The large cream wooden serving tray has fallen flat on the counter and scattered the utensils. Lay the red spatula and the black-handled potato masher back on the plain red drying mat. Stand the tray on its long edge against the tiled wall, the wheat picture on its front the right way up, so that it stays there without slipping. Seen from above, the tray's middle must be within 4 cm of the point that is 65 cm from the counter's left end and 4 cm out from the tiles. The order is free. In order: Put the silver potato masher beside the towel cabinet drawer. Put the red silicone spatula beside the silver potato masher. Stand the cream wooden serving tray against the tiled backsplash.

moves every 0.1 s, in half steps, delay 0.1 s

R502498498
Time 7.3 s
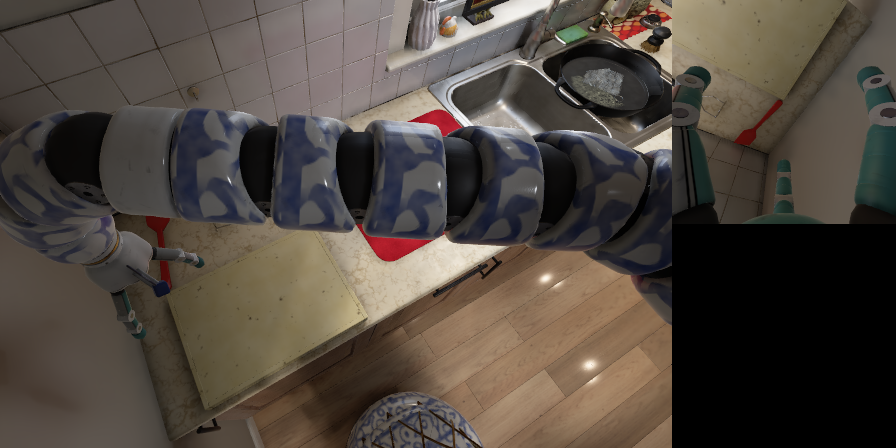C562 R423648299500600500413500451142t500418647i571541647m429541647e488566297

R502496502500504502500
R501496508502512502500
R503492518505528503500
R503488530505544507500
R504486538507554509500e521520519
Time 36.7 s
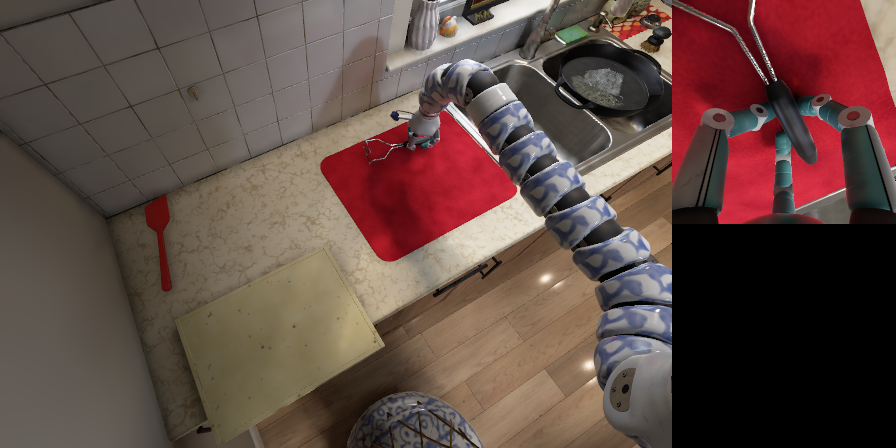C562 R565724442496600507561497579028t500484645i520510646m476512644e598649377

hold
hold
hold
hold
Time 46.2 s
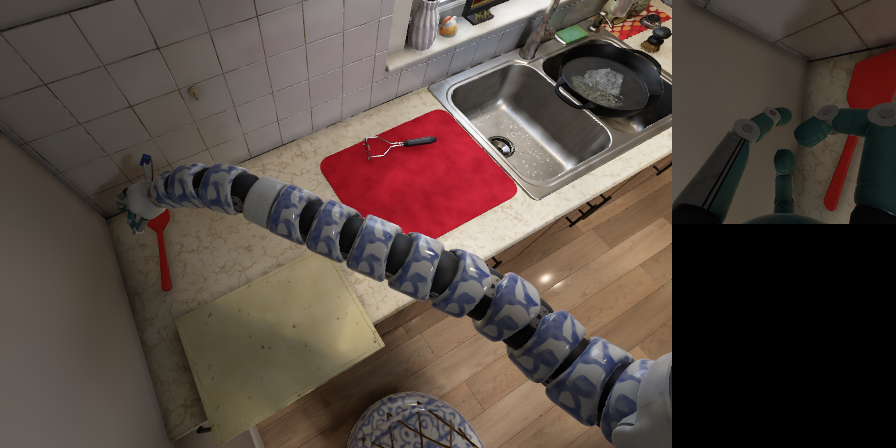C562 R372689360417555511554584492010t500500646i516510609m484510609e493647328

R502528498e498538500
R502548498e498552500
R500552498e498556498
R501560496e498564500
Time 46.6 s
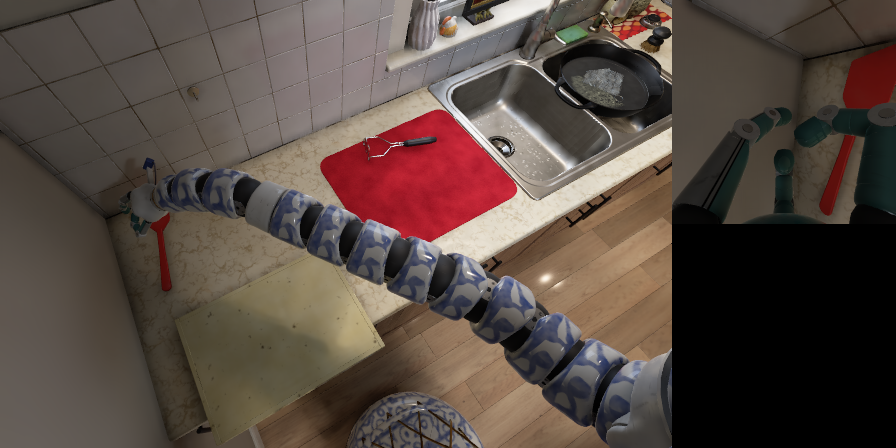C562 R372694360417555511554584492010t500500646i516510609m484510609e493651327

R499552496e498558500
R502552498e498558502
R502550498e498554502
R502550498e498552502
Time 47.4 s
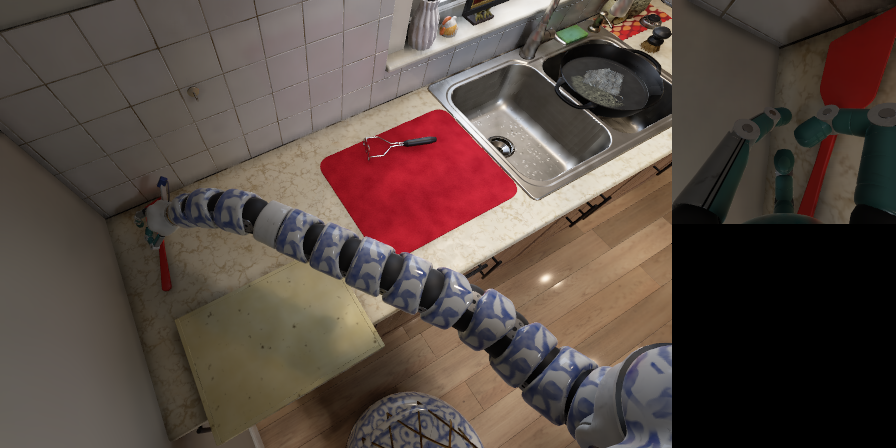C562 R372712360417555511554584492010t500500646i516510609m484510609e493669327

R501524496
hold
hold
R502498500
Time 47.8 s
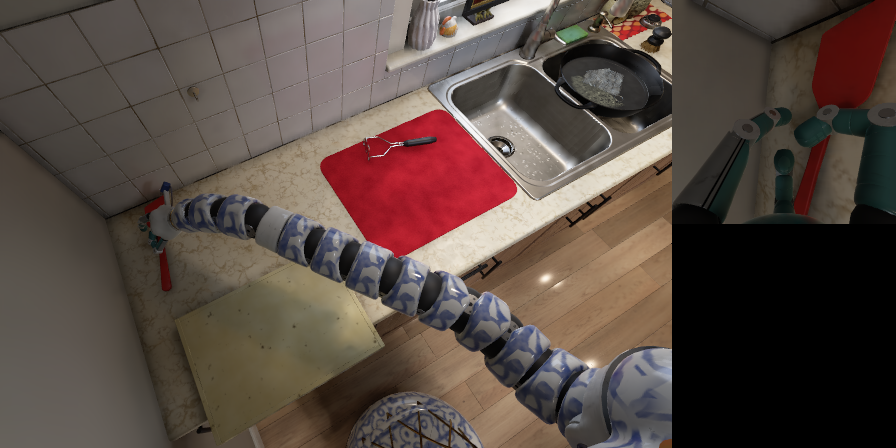C562 R372716360417555511554584492010t500500646i516510609m484510609e493674327

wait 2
R502506498
R504516497502498500500
R506532497
R508544497
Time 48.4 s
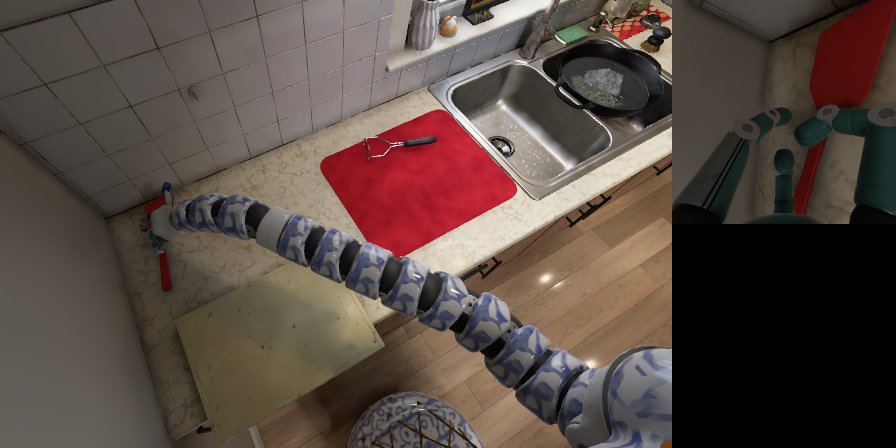C562 R372718360417555511554584493010t500500646i516510609m484510609e493675327

R510546496
R510540498500500498500
R517526503499500494500
R526514508498502486500
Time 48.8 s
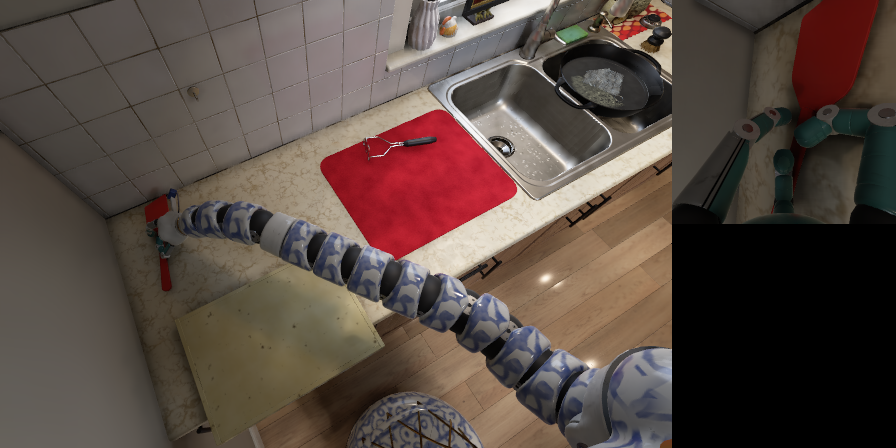C562 R374725360417555510555583493009t500500646i516510609m484508608e494681328

R539508514498504476500
R551502518497504468500m500503501e496416511
R561502517497504466500m500504501
R567498514495504466500m500504502
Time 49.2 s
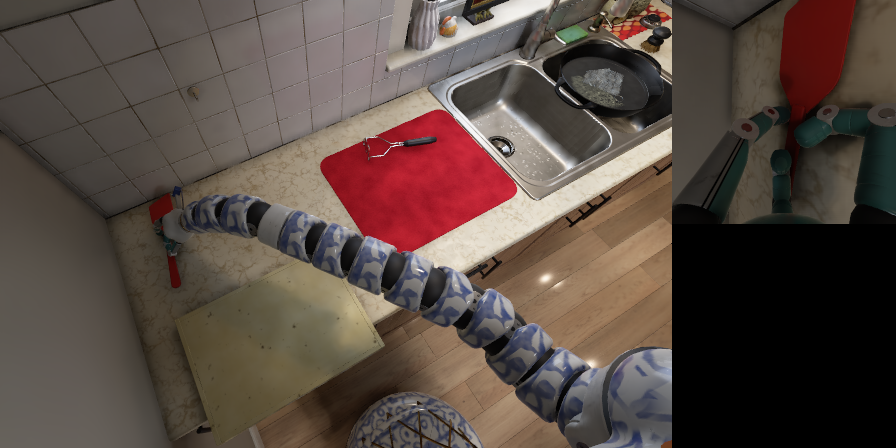C562 R380727362425565511565576491010t500499647i516510609m483507607e494673329

R570496509495504468500m500504502
R572494505495504468500e509434505
R569494501495504466500e505458503
R570496495494504464500t500502499m500500499e505482503
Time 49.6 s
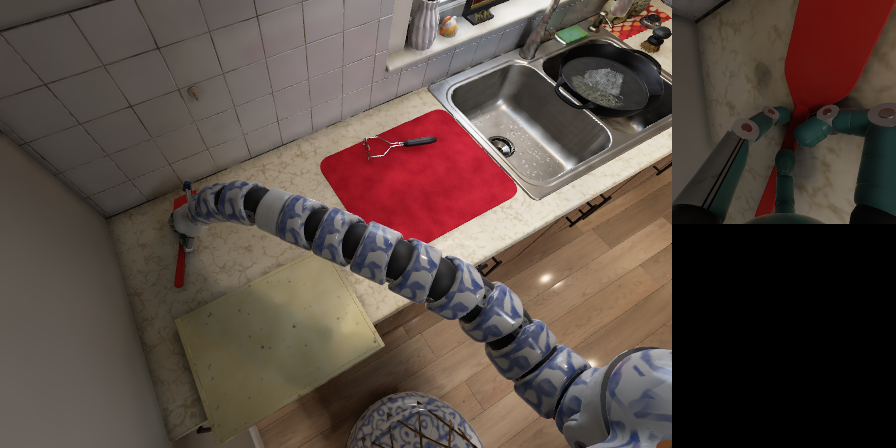C562 R391727365437577511576564487011t500498648i516510609m484511609e495659330

R567496490495502468500m500498499e515504508
R569498487496502474500t500503498e528522512
R567500486498502484500t500505498e545544515
R560500481496502490500t500505498
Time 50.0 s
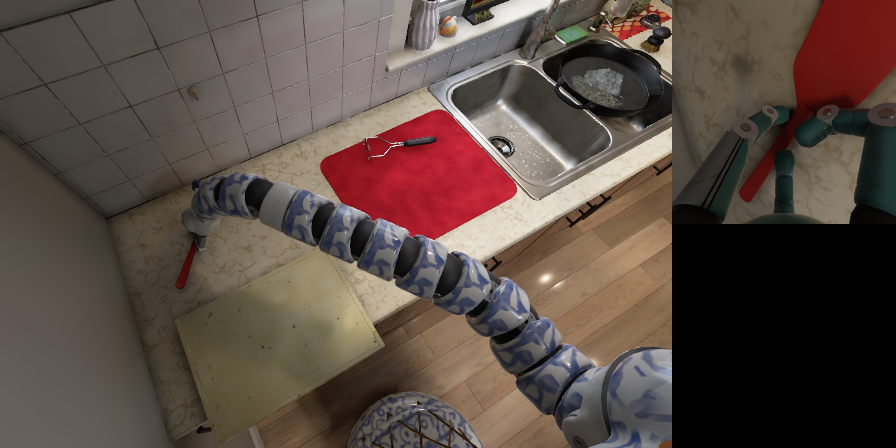C562 R403726363451587510585550484010t500499647i516510609m483510608e498656331

R555502475t500505498
R552502472
R550502472
R552502468
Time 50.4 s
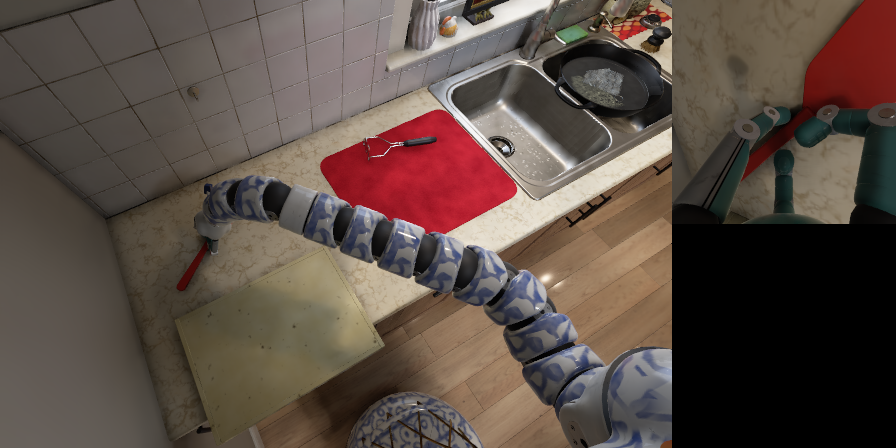C562 R412726360454588510586548483010t500499648i516510609m484509608e507660332

R553502461t500505497
R552498459e545438479
R555490463500500498500
R543470475t500501499e540470498
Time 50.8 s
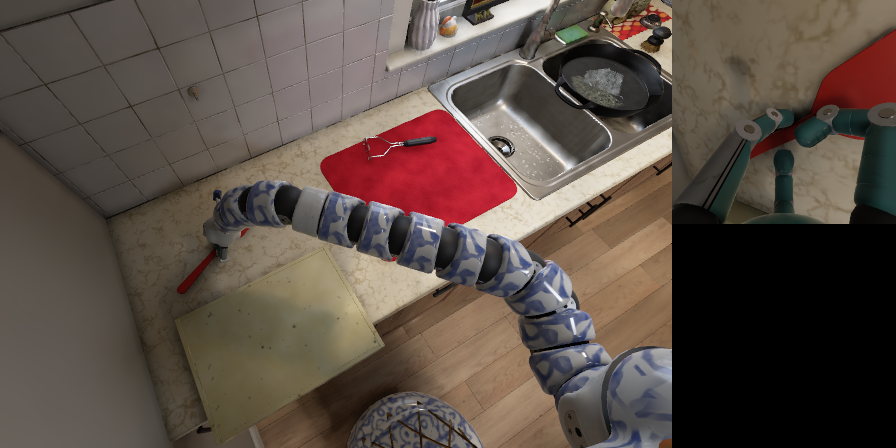C562 R418726355453588509586548484011t500503645i516510609m484509608e514655330

R520448485t500498501e522482511
R505428493t500497502e511484517
R501412496t500497502e505476517
R499418496e500476514
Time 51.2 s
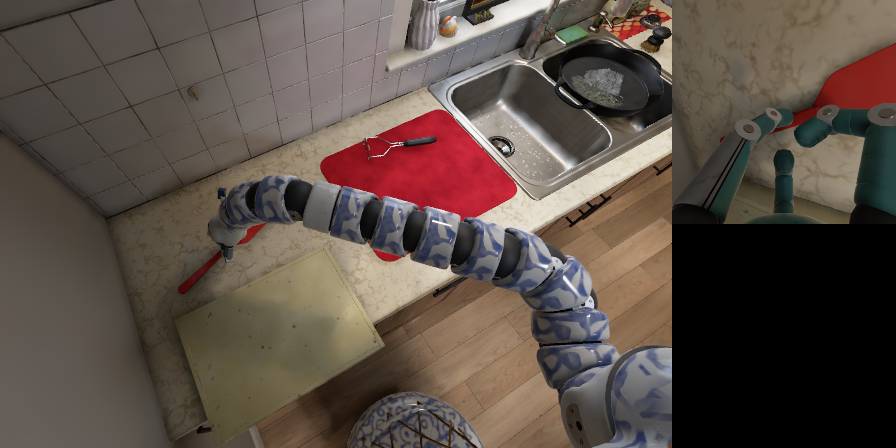C562 R423718352454588507587547485010t500501646i516510609m484509608e520649330

R501438496e496482513
R499462496e497492509
Re497498505
Re496504503
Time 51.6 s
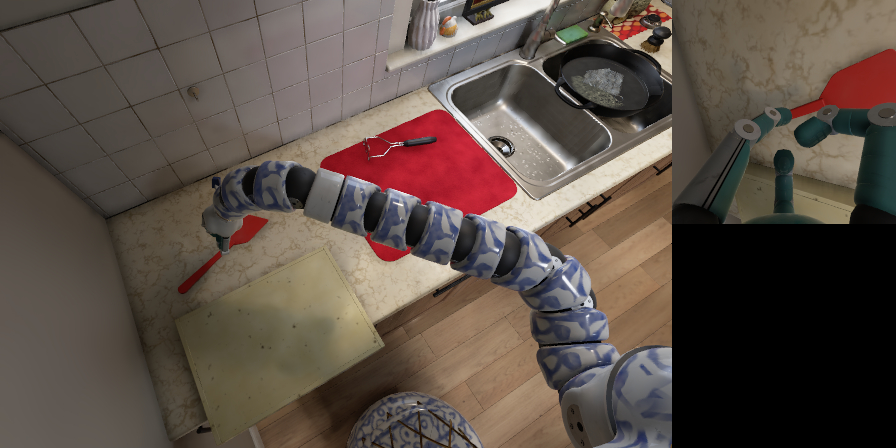C562 R423709353454588506587547486010t500501647i516510609m484509608e521644331

Re498506502
Re498506502
Re498506502
Re498506502
Re498506502
Re498506502
Re498502502
Re498502502
R500498498500500500500t500495502i501500504m499501504
Rt500476507i508505521m492505521
Rt500451508i529517537m471517537
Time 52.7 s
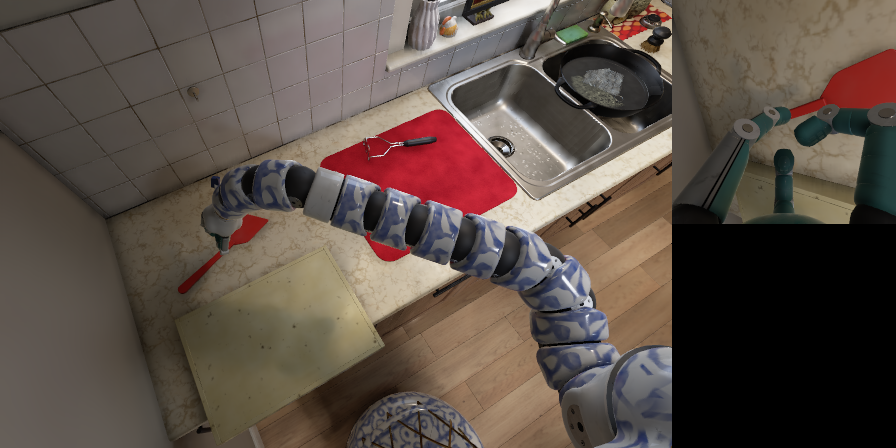C562 R423708353454588506587547486012t500497648i517510612m483510611e520644332

Rt500434500i543525532m457525533
Rt500443493i544525515m455525516
Rm472516502
Rt500486495i513507498m487507498
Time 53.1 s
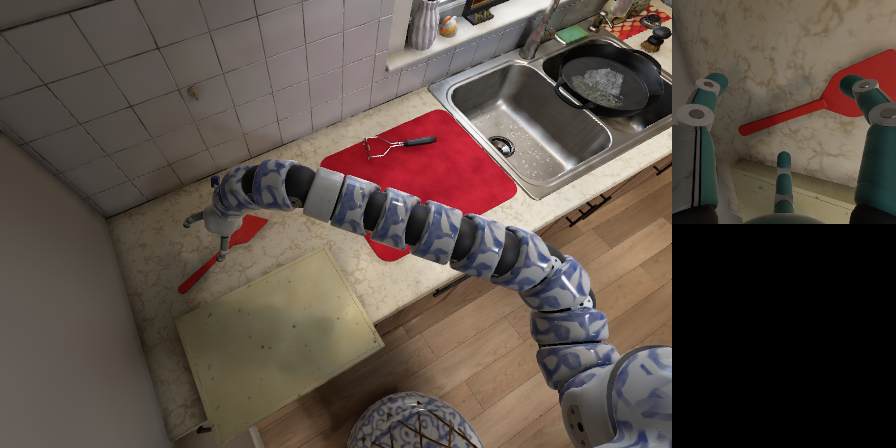C562 R423708353454588506587547486131t500426650i563537648m436537648e520644332

hold
hold
R499500496504496499500t500512500i490494500m510494500
R499500494508490499500t500513500
R499502492514474496500t500511499i490494499m509495499e494514501
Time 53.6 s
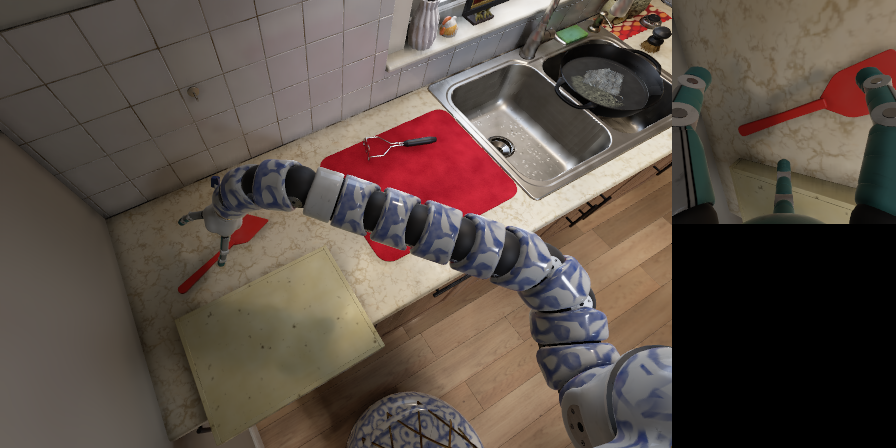C562 R423708353454588506587547487141t500421647i568539647m432539647e520644332

R499504492519458495500t500506499i491495499m508496499e493522505
R498508490521440493500t500505500i490494500m509495500
R499510492525430492500t500505500i489494500m510494500
R497508494525424492500t500506500i489494500m510494500
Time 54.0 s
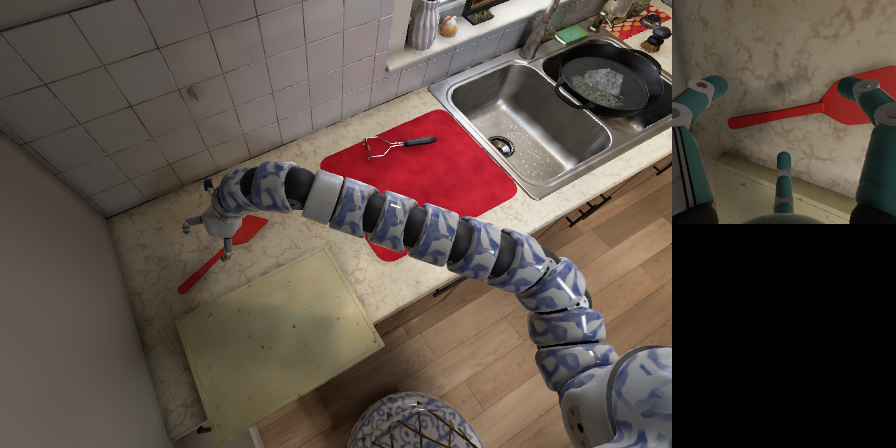C562 R423708352455589506589545504114t500434646i555532646m443533647e520647332

R497508492525422494500t500507500i489494500m510494500
R496508490523422494500t500508500i489494498m510494500
R497508492524422496500t500509500i489494494m510494497
R498510490524420498500t500509500i490494490m510494493
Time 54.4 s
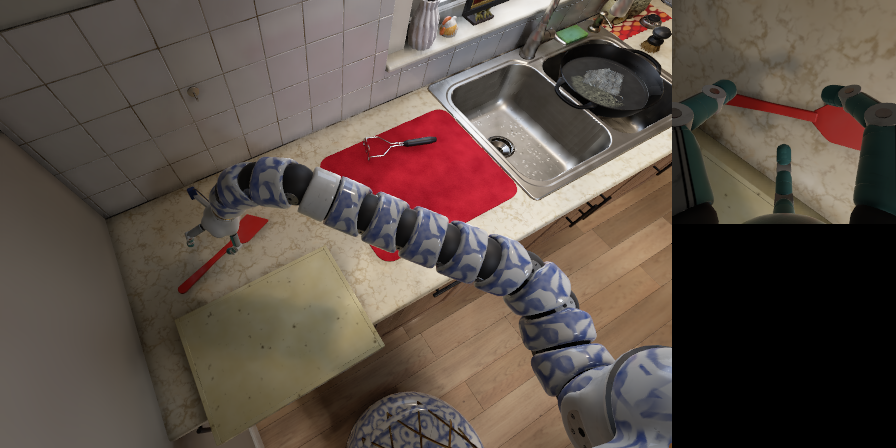C562 R423710351457590499577537551086t500443647i540523646m457525647e517651334

R498512490522420501500t500509500i489494489m510494489
R496510490523420503500t500511495i492495492m510494489
R497508492523420503500t500512492i497498496m508496493
R496508490523420503500t500512489i498499499m503498497
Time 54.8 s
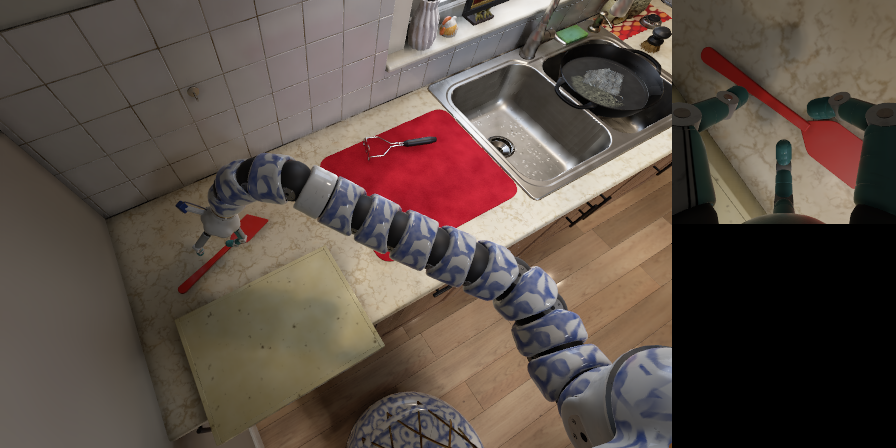C562 R422712349460591492546528584057t500455646i527516634m471517636e514655336

R496508490521420505500t500512491i499499500m502499499
R496510490519420507500t500508498i496498499m504498498
R499510492519420507500i488493494m512493494
R498512490520420509500t500496502i500500499m501500500
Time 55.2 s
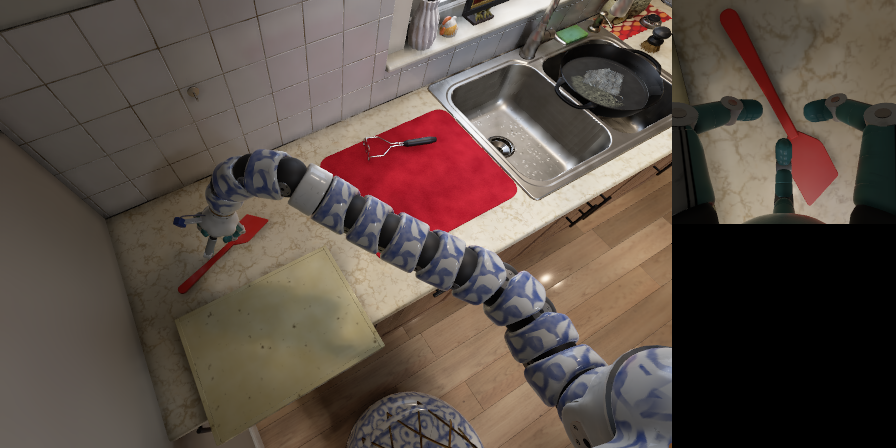C562 R422713348463592485503517598041t500470635i524514633m475514633e511657338

R498510490518420511500t500499496i503502501
R497508492518420513500t500501496
R497508492518420513500t500503497
R499508492517422516500t500504498i493496496m507496496
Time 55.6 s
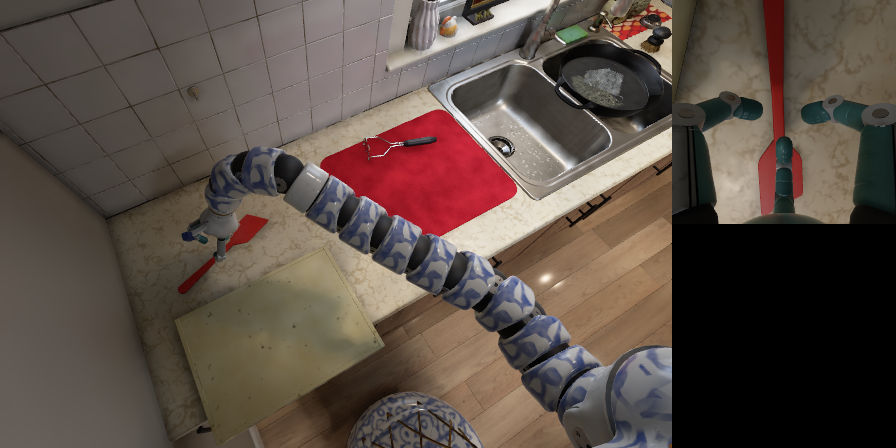C562 R422716347466591478458506591039t500470633i523514632m477513632e508660339

R498510490517422518500t500501500i501500501m499500500
R499510492515422518500i502501501
R499510492515422520500
R499508492513426520500
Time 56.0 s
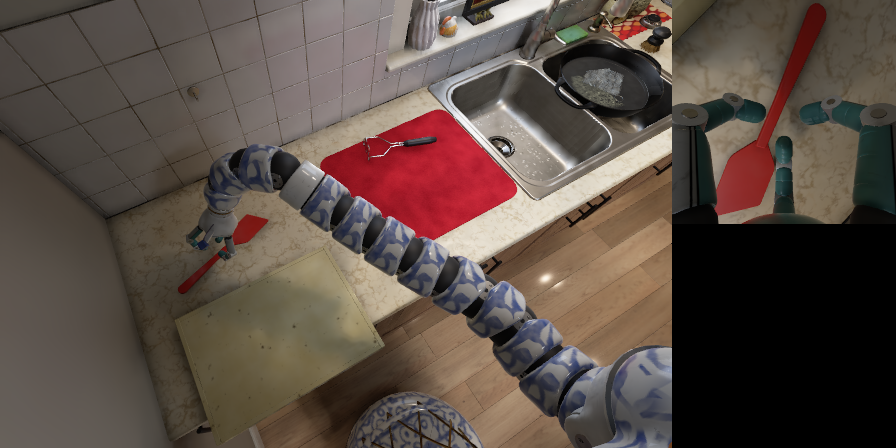C562 R421717346468590472423493564037t500472632i522513632m478513632e505660340

R499506492513432520500
R497504494510448515500
R497500494508462511500
R499498496
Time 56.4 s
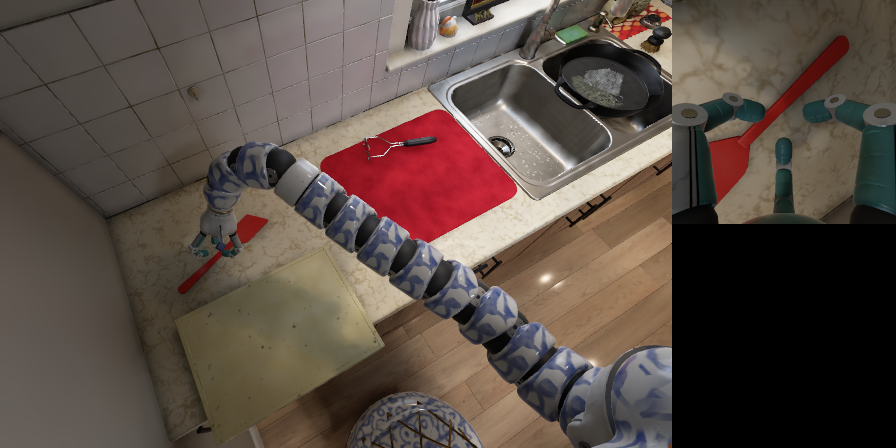C562 R421719344471589466406480529040t500472633i524514632m476514632e502660340

hold
hold
hold
hold
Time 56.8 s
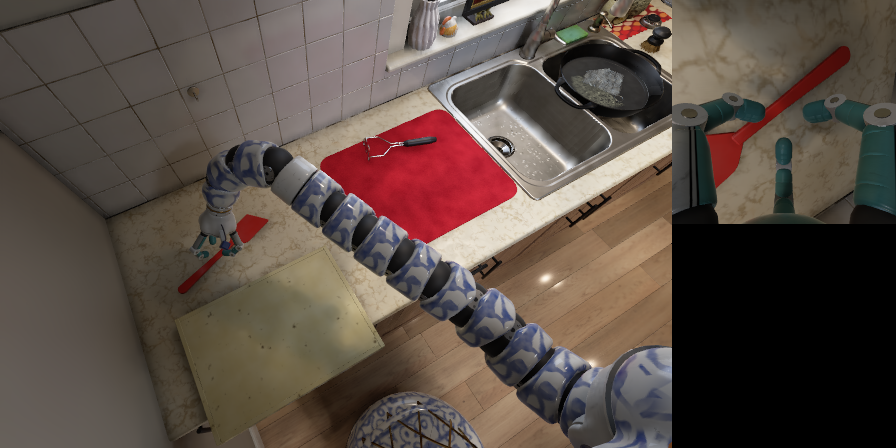C562 R421719344471589465405477520040t500472633i524514632m476514632e501658340

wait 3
R502502498
hold
hold
R502498500
